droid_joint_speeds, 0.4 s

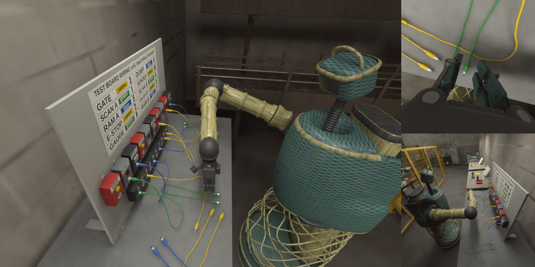R joints 107 19 82 116 -73 -81 -86, 537 118 77, -6 -1 -100, 0 -100 1, 33. Torso joints 487. Base. Camera 539 746 831, 6 -81 -58, -100 -10 2

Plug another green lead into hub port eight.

[-0.02, -0.01, -0.04, 0.03, -0.03, 0.05, 0.02, 0.70, 0.000, 0.000, 0.000, 0.000]
